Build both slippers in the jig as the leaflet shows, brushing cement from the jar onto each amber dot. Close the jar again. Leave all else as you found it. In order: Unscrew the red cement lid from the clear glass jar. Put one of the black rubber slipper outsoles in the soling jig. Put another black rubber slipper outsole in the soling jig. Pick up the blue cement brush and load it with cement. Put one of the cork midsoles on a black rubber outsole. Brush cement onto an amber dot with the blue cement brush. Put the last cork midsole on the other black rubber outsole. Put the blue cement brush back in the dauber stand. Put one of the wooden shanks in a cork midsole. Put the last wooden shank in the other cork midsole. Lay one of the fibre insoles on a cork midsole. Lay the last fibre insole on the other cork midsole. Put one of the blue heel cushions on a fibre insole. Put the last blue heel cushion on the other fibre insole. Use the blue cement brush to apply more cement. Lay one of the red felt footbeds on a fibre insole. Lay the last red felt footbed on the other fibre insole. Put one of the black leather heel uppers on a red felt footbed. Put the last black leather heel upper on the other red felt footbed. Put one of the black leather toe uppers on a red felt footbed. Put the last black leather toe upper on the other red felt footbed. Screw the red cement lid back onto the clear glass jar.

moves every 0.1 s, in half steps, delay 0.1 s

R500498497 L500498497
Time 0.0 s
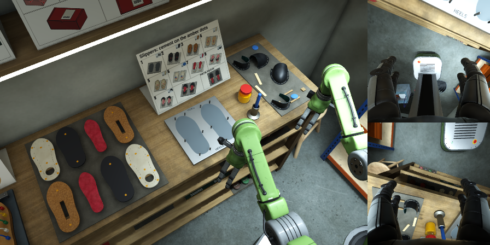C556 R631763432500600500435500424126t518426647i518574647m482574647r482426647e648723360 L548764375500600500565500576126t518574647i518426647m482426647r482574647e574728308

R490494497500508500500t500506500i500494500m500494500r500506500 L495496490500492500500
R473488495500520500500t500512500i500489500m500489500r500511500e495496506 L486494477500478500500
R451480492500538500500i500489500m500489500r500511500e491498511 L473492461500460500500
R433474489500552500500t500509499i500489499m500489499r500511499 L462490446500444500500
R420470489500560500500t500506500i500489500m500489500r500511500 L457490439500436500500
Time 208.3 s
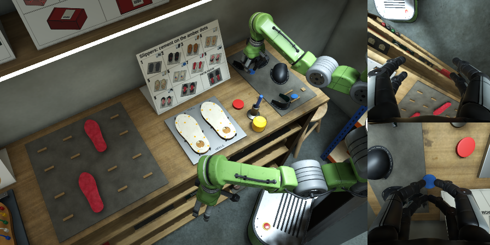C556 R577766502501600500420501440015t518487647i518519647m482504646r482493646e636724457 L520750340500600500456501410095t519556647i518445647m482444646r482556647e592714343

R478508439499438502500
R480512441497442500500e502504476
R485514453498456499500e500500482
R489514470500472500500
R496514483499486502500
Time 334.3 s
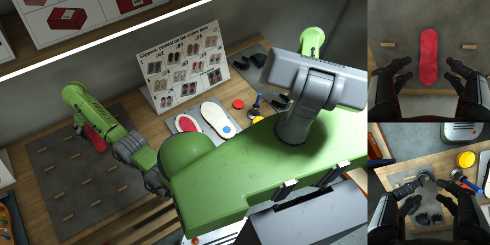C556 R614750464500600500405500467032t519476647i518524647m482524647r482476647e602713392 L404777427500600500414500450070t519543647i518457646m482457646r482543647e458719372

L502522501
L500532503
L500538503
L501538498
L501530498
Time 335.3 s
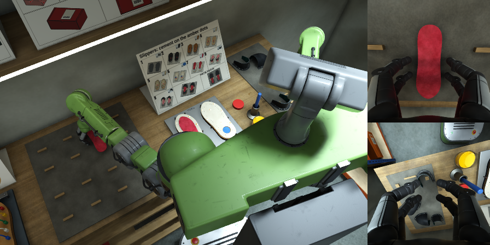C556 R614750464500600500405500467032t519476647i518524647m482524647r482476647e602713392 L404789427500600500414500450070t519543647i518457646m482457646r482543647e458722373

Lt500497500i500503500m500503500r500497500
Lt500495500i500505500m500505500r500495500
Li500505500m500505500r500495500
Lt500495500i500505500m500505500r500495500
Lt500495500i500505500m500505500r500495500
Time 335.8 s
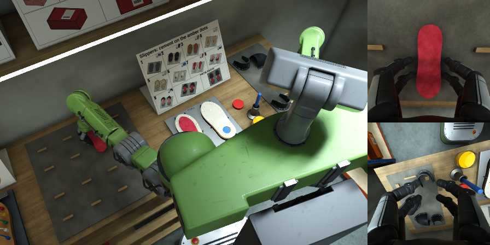C556 R614750464500600500405500467032t519476647i518524647m482524647r482476647e602713392 L404789427500600500414500450060t519538647i518462646m482461646r482539647e458722373

Lt500495500i500505500m500505500r500495500
Lt500495500i500505500m500505500r500495500
Lt500495500i500505500m500505500r500495500
Lt500495500i500505500m500505500r500495500
Lt500495500i500505500m500499500r500501500
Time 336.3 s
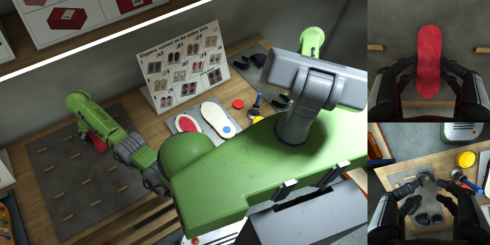C556 R614750464500600500405500467032t519476647i518524647m482524647r482476647e602713392 L404789427500600500414500450045t519530647i518469646m482466647r482534647e458722373

Lt500494500i500505500m500499500r500501500
Lt500500499i500501500
Lt500496499i500506499m500509499r500492499
Lt500494498i500509498m500511498r500489498
hold
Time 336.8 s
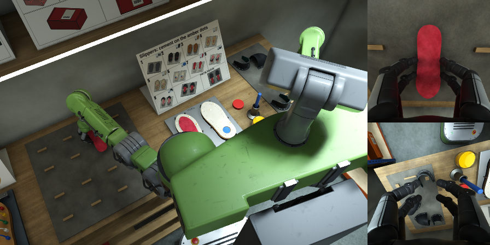C556 R614750464500600500405500467032t519476647i518524647m482524647r482476647e602713392 L404789427500600500414500450040t519528647i518472646m482467647r482532647e458722373

L501498498
Lt500494499m500507499r500492499
L501496498
hold
L501498498t500494499i500507499m500509499r500491499
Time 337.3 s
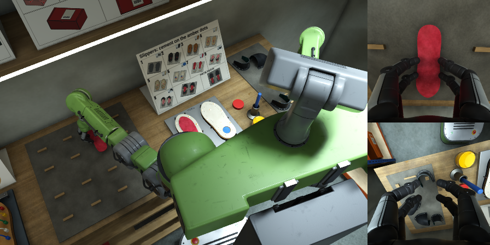C556 R614750464500600500405500467032t519476647i518524647m482524647r482476647e602713392 L404788427500600500414500450031t519523646i518475646m482471646r482529646e458722373

L500496497t500496499i500508498m500509498r500490498
L500492497t500495499i500509498m500511498r500489498
L503486497t500494498i500511497m500512497r500487497
L518472500t500493498i500512497m500513497r500486497
L537462503t500492497i500513496m500514496r500484495
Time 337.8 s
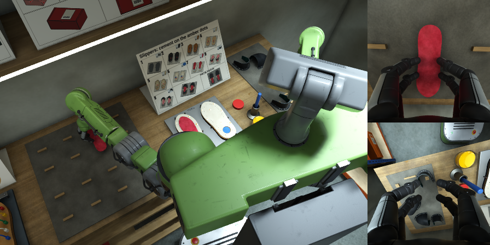C556 R614750464500600500405500467032t519476647i518524647m482524647r482476647e602713392 L405786427500600500414500450031t519523646i518476646m482471646r482530647e459722372

L569462506t500491497i500514496m500516496r500483495
L596468511
L610474513
L613478513498498499500
L611484511
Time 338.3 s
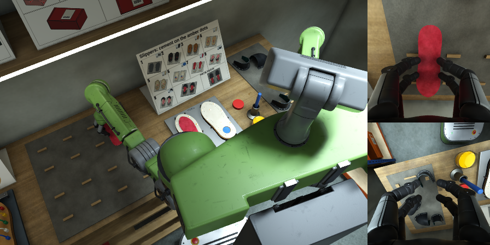C556 R614750464500600500405500468032t519476647i518524647m482524647r482476647e602713392 L428778430499600500414500449031t519523646i518476646m482471646r482529646e473727368

L610486513
L611486511
L613486513
L613488513
L613490513
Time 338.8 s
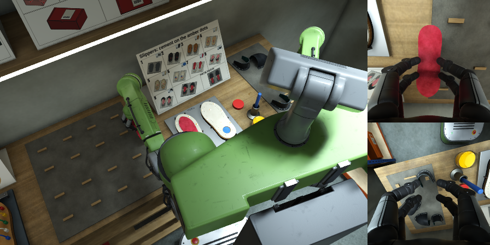C556 R614750464500600500405500467032t519476647i518524647m482524647r482476647e602713392 L457774434499600500414499449031t519523646i518476646m482471646r482529646e487731365

L613492513
L613492513
L611492511
L610494510
L609494512
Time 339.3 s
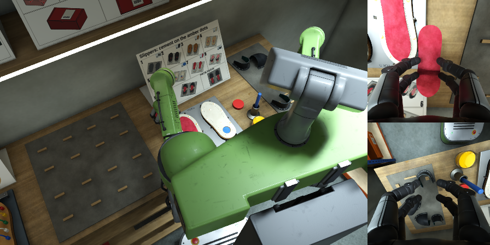C556 R614750464500600500405500467032t519476647i518524647m482524647r482476647e602713393 L484773438499600500414499449031t519523646i518476646m482471646r482529646e496732365

L610496513
L610498513
L611498511
L610498510
L610502510
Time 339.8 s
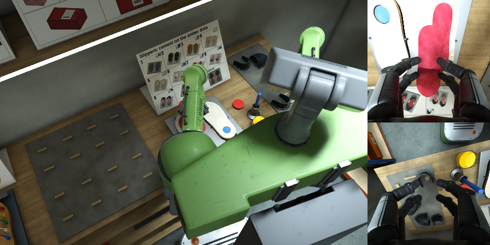C556 R615750464500600500405500467032t519476647i518524647m482524647r482476647e602713393 L516772442499600499414499449031t519523646i518476646m482471646r482529646e508732369

L609506512
L602512511
L577520508501498498500
L547528504
L521526500
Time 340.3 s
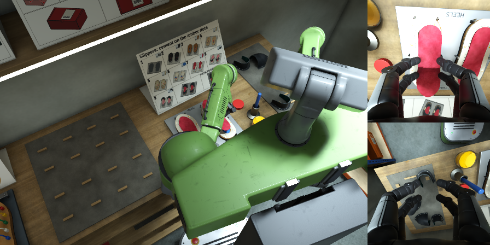C556 R615750465500600500405500467032t519476647i518524647m482524647r482476647e602713392 L539777445499600499414499448031t519523646i518476646m482471646r482529646e517733374

L504518498
L497510497
hold
L497500497
hold
